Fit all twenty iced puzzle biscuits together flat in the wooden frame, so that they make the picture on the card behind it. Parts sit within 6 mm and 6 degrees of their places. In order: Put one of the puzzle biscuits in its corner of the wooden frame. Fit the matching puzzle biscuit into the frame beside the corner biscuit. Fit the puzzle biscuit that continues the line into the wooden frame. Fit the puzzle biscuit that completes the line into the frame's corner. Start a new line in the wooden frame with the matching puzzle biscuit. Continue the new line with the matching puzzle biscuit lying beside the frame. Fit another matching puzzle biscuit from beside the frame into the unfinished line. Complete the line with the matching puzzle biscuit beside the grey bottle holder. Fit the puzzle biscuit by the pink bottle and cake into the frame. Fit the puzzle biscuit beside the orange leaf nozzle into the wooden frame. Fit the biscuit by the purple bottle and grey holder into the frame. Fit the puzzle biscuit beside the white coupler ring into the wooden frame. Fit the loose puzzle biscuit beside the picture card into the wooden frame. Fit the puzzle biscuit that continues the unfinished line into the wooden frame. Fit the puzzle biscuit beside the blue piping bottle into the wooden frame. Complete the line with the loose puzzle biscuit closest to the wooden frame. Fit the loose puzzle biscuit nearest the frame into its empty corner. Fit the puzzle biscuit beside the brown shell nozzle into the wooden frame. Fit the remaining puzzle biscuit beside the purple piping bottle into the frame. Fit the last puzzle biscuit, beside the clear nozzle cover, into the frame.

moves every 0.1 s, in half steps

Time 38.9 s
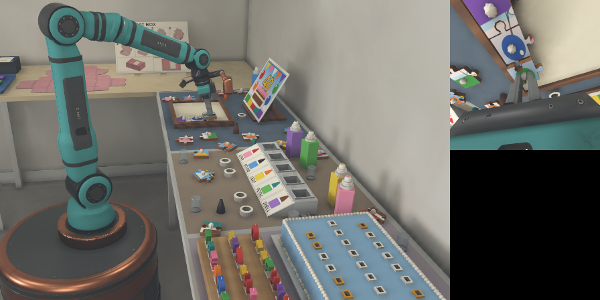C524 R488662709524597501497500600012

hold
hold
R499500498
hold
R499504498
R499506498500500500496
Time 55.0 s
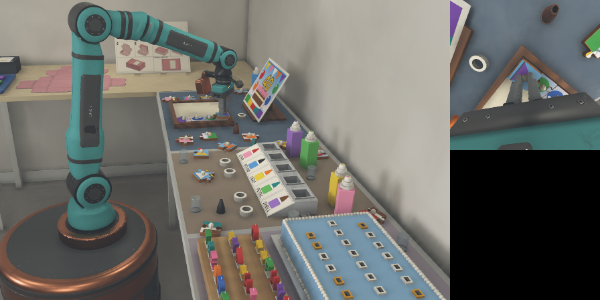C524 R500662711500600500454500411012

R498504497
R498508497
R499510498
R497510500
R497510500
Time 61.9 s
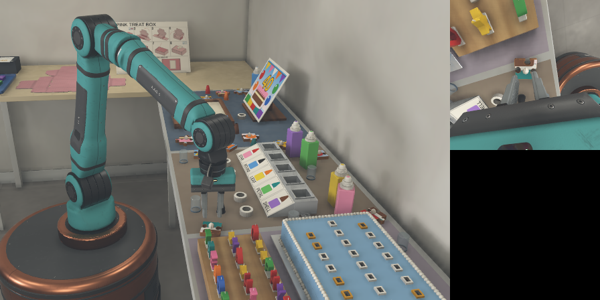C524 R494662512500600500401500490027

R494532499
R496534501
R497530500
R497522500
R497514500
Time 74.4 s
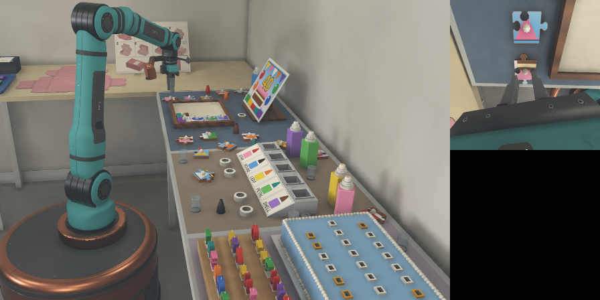C524 R439661781500600500543500410027

R495532496
R498532497
R498530497
R498522497
R499514498
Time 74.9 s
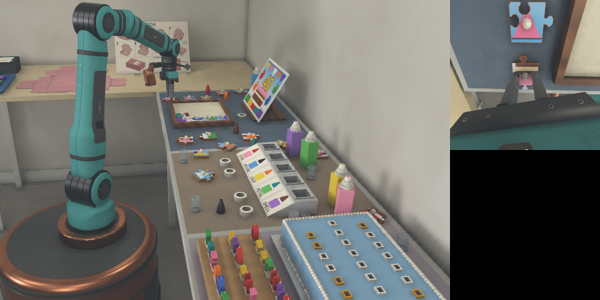C524 R438668781500600500543500410027

R500508497
hold
hold
hold
R499496498500500500483
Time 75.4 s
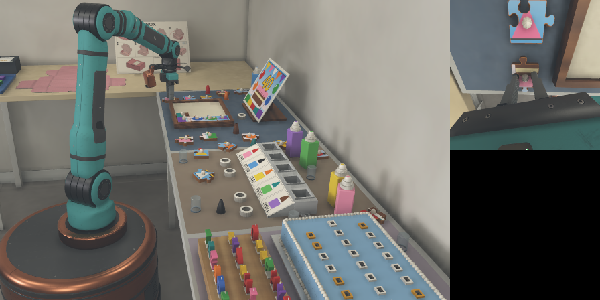C524 R438670781500600500543500410027

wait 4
R500498497500500500497
hold
hold
hold
R499478498
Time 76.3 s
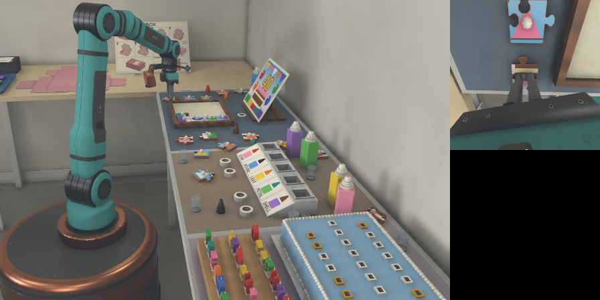C524 R438670781500600500543500410012

R499456498
R499430496500504500500
R502422493500510500500
R508432484500524500500
R514452475500536500500
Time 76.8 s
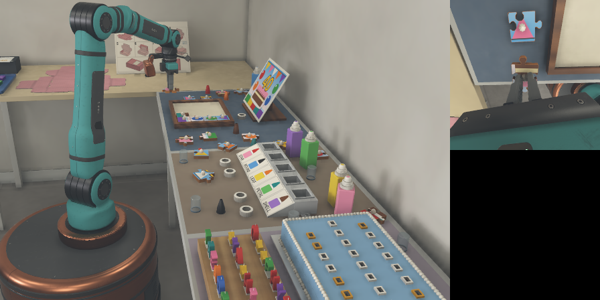C524 R439657779500600500535500406012

R517470465500546500500
R519480461500548500500
R519486461500548500500
R519488461499546498500
R517490462499546498500
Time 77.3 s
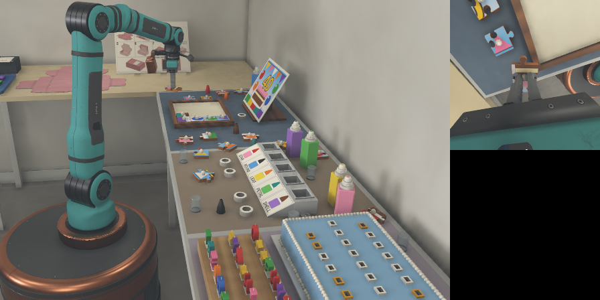C524 R443653772500600500500500400012

R517490462500546500500
R520492463500548500500
R518494464500548500500
R517494465500548500500
R517494465502546499500
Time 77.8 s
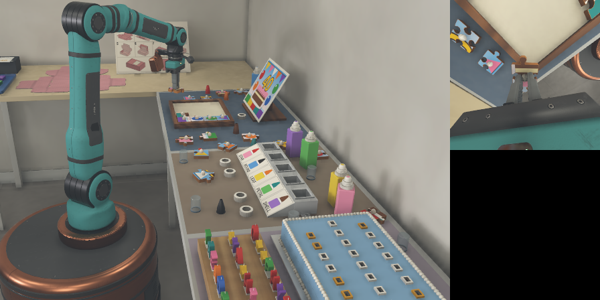C524 R447652764499600500464500407012

R518494464502546499500
R517496465500546500500
R517496465500548500500
R518496467500548500500
R515496466499548498500
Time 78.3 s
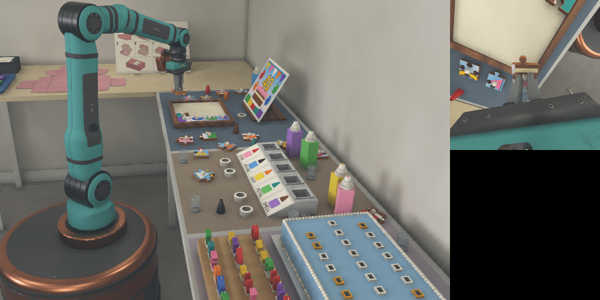C524 R451652757500600500434500425012

R516496468499546498500
R516496468500546500500
R518496467502548499500
R515498466502548499500
R515498466500548500500
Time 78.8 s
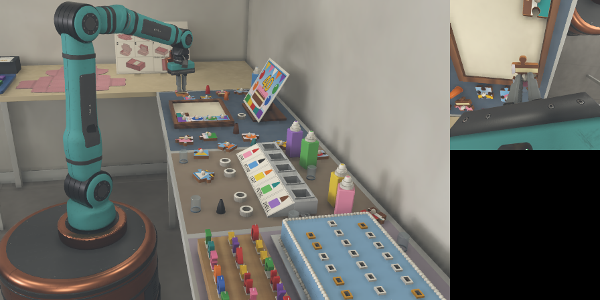C524 R454652750500600500411500454012

R515498466500546500500
R516496468500546500500
R516496468500546500500
R516498468500548500500
R516500468499548498500
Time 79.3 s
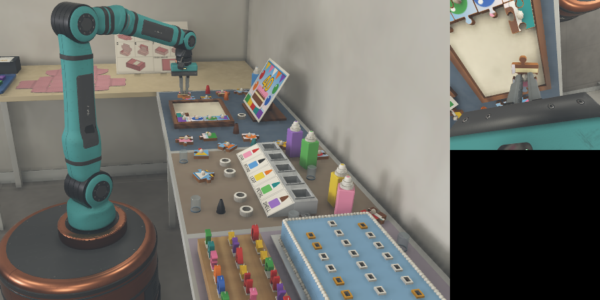C524 R458652744500600500401500488012

R515500466499548498500
R517498465499546498500
R517498465502546499500
R515498466502546499500
R517500465500548500500
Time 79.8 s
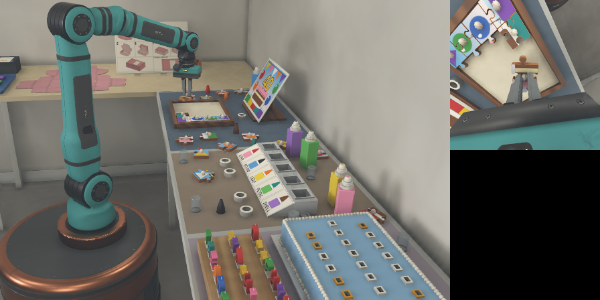C524 R462652737500600500403500524012

R517500465500548500500
R518502467500548500500
R517502465500546500500
R517502465500546500500
R518502464499546498500
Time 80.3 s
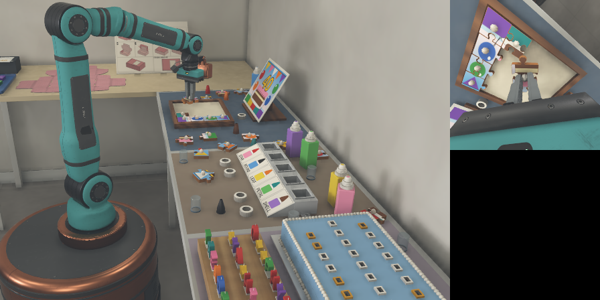C524 R466653729500600500418500557012

R518502464499548498500
R517506462499548498500
R519508461500548500500
R517512462500544500500
R517516465500542500500
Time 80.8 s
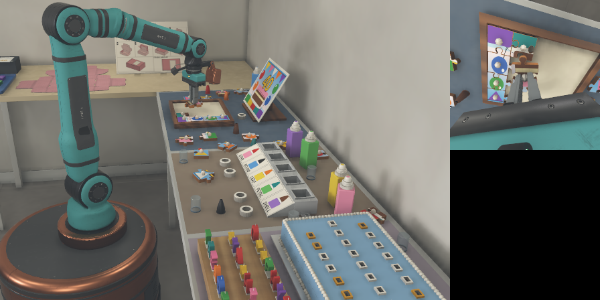C524 R470655722500600500443500582012

R513522473499536498500
R507526482499528498500
R503530490500518500500
R502532496500508500500
R500522497
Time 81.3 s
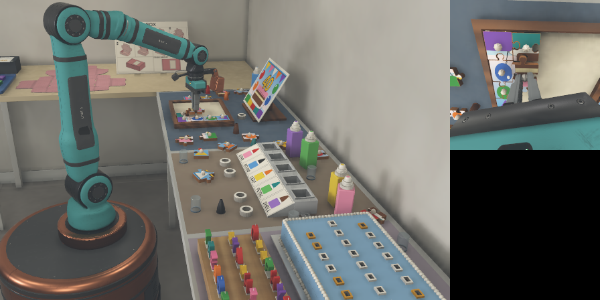C524 R471662719500600500457500590012

hold
R497500500
hold
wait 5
R499498498
R500500500
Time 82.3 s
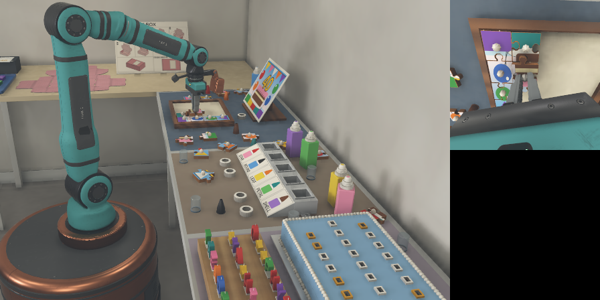C524 R471662719500600500457500590012

R500504500
R500508500
R499510498
R499510498
R499510498
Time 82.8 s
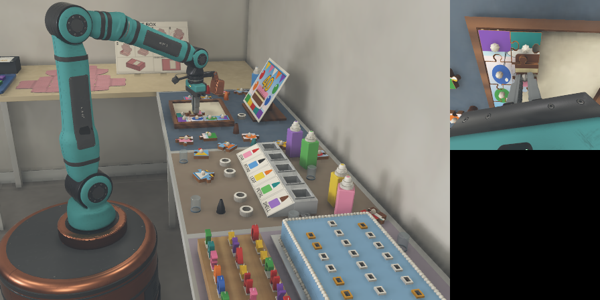C524 R472664719500600500457501590012

R497510500
R497508500
R499506498
hold
hold
